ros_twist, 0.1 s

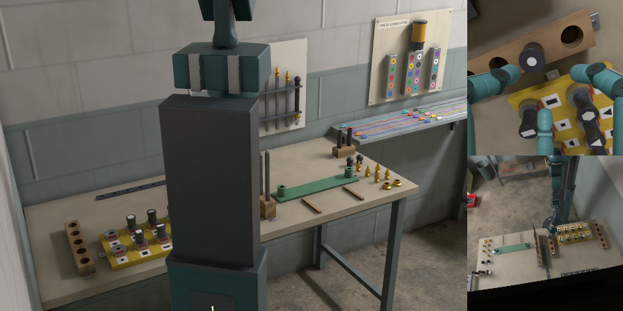R 408 156 111, -1 0 -100, -98 19 1, 61, tips 0 -39 152, 33 19 153, -33 19 152. Base. Camera -1087 -334 990, 87 25 -42, 26 -96 -3

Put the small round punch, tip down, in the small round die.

twist: {linear: {x: 0.054, y: -0.033, z: -0.024}, angular: {x: 0.04, y: -0.01, z: 0.04}}
gripper: {position: 0.061}
thumb: {thumb_x: 0.000, thumb_y: 0.000, thumb_z: 0.000}
index: {index_x: 0.000, index_y: 0.000, index_z: 0.000}
middle: {middle_x: 0.000, middle_y: 0.000, middle_z: 0.000}
cmd_vel: {linear: {x: 0.000, y: 0.000}, angular: {z: 0.00}}
